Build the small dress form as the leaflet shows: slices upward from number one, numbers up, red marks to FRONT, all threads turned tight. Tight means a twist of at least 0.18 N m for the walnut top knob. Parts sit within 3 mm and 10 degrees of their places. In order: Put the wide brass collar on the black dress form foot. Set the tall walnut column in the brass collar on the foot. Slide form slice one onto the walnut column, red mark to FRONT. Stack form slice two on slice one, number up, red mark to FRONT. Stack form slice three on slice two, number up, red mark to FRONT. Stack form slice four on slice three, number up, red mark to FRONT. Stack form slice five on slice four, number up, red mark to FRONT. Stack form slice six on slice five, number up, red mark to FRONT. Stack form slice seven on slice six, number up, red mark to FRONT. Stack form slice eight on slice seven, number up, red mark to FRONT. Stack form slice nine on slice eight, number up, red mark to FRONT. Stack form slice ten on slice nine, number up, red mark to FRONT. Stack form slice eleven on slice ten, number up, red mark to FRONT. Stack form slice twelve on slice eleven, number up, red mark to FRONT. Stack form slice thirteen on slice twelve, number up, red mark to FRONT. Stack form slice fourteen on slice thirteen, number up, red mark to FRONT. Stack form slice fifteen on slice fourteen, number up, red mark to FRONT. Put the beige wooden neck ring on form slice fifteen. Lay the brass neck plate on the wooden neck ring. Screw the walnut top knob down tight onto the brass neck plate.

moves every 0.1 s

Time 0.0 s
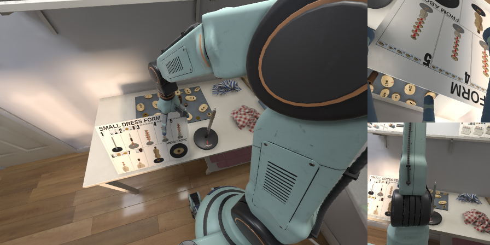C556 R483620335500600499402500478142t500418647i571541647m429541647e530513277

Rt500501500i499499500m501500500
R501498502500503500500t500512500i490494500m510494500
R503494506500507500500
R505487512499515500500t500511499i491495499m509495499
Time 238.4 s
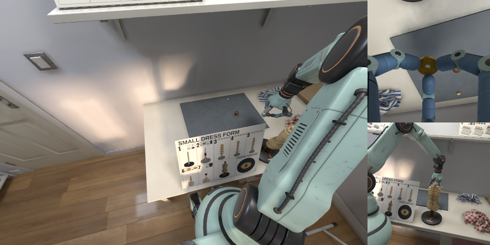C556 R616634355500600500417500555022t500479633i516509632m484509632e574525296

R502441493500503500500
R501441493500503500500
R502444491499504500500
R503451487499504501500
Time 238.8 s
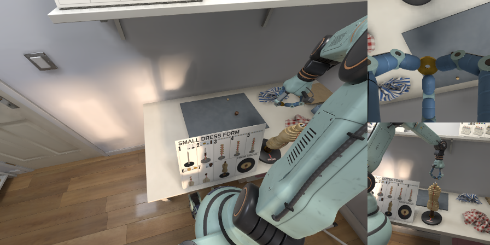C556 R617609351501600500420500560022t500479633i516509632m484509632e569517286

R505461479500503501500
R507474470500503500500
R508485461499504500500
R510495456499504500500
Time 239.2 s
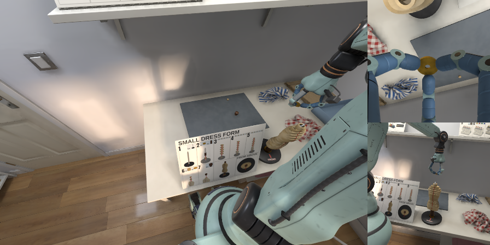C556 R620599337500600501423500564022t500479633i516509632m484509632e564512276

R511500455500503500500
R509501459499503500500t500506496i493495495m507495496
R506500469
R505500479499501500500
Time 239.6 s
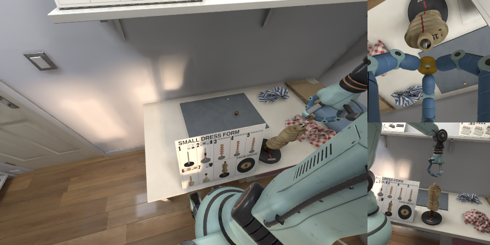C556 R624599321500600501426500567022t500479633i516509632m484509632e561509268

R503500488500501500500
R501500496
hold
R500500501499500500500
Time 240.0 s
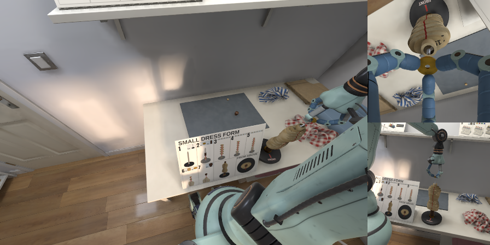C556 R624599319500600501426500567022t500479632i516509632m484509632e560508267

hold
R500500500
R500503500
R500507501500500499500
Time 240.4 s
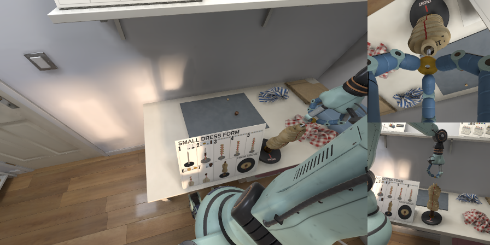C556 R624600320500600500426500567022t500479632i516509632m484509632e560509267

R499512501
R499515501
R500514501499500499500
R500510501
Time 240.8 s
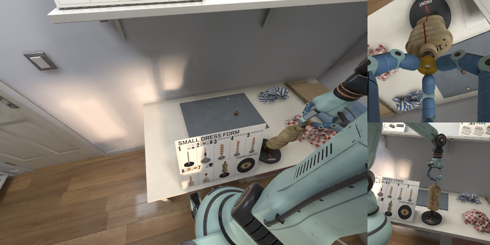C556 R624606320502600499426502567022t500479632i516509632m484509632e561509268

R500505500500500500500
R500502500
hold
Rm506494495
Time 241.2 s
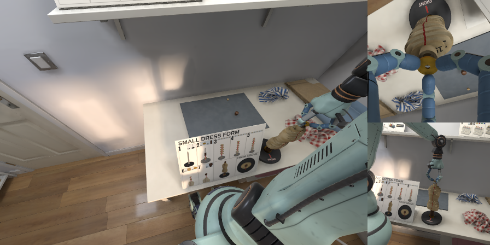C556 R624607320501600499426501567022t500479632i516509632m484509632e562509269

hold
hold
R500501500
R501502500
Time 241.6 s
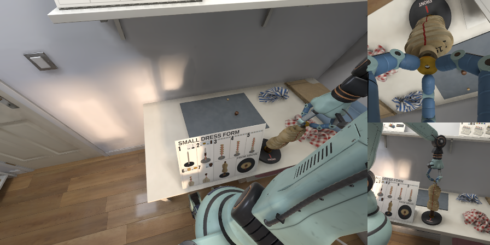C556 R624607320502600499426502567022t500479633i516509632m484509632e562509269

R500504500
R500505500
R500499500
hold
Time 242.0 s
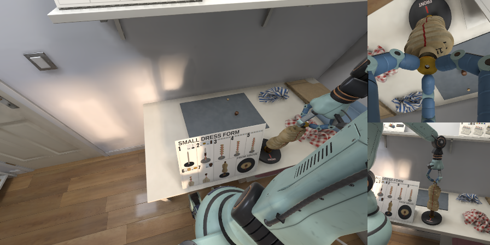C556 R624607320501600499426501567022t500479633i516509632m484508632e562509269

hold
hold
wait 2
R500496500
R500491500i494495496m506495496
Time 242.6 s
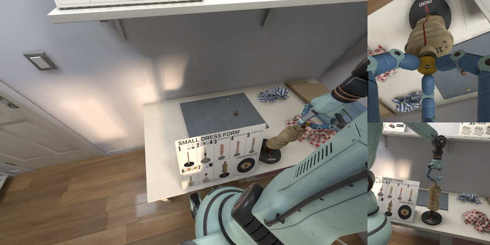C556 R624607320501600499426501567022t500479633i516509632m484508632e562509269

R501485500
R500482499
R500484499
R500489500
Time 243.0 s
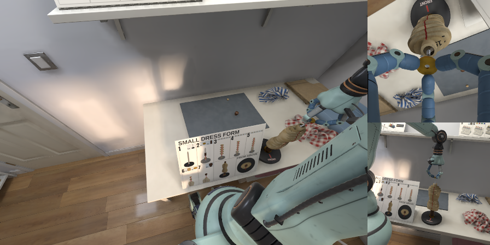C556 R624600320502600500426501567022t500479633i516509632m484508632e560508267

R500494500
hold
hold
hold
